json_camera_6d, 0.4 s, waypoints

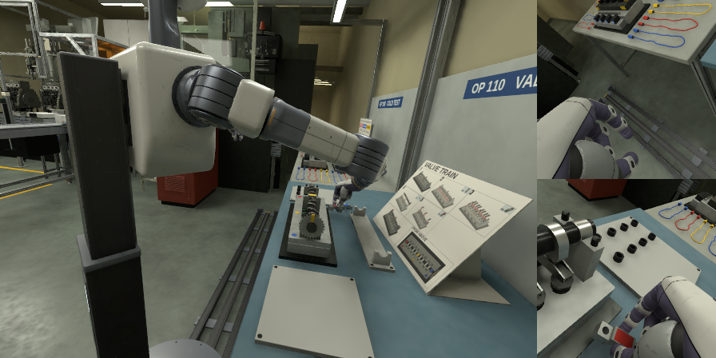R 278 110 1000, -29 91 29, -15 -34 93, 2, tips 15 34 124, 16 59 125, 6 44 68, -10 40 60, -21 40 54. L -175 -211 1286, -7 96 28, -52 20 -83, 0, tips 16 -48 121, 21 -80 125, 6 -43 74, -10 -40 66, -22 -39 59. Base. Camera 1270, 7 -96 -28
{"right": {"position": [0.278, 0.110, 1.000], "rotation": [-0.947, -0.222, -0.234, -0.149, -0.341, 0.928], "gripper": 0.002, "thumb": [0.015, 0.034, 0.124], "index": [0.016, 0.059, 0.125], "middle": [0.006, 0.044, 0.068], "ring": [-0.010, 0.040, 0.060], "little": [-0.021, 0.040, 0.054]}, "left": {"position": [-0.175, -0.211, 1.286], "rotation": [0.852, 0.199, -0.485, -0.520, 0.204, -0.830], "gripper": 0.000, "thumb": [0.016, -0.048, 0.121], "index": [0.021, -0.080, 0.125], "middle": [0.006, -0.043, 0.074], "ring": [-0.010, -0.040, 0.066], "little": [-0.022, -0.039, 0.059]}, "base": [0.000, 0.000, 0.000]}

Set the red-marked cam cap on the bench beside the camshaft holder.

{"right": {"position": [0.287, 0.111, 0.980], "rotation": [-0.831, 0.003, -0.556, -0.533, -0.293, 0.794], "gripper": 0.000, "thumb": [0.017, 0.053, 0.117], "index": [0.019, 0.041, 0.118], "middle": [0.006, 0.044, 0.064], "ring": [-0.010, 0.041, 0.058], "little": [-0.021, 0.041, 0.052]}, "left": {"position": [-0.175, -0.211, 1.286], "rotation": [0.852, 0.199, -0.485, -0.520, 0.203, -0.830], "gripper": 0.000, "thumb": [0.016, -0.048, 0.121], "index": [0.021, -0.081, 0.125], "middle": [0.006, -0.043, 0.075], "ring": [-0.010, -0.040, 0.066], "little": [-0.021, -0.039, 0.059]}, "base": [0.000, 0.000, 0.000]}
